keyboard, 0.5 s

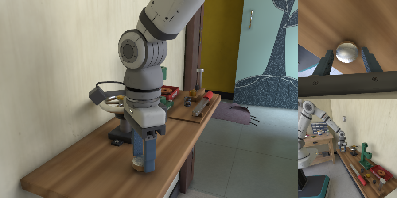R -13 286 465, -1 100 0, -38 0 93, 55. Camera 314, 0 32 95, 100 0 0

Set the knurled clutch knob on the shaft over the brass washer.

> f8
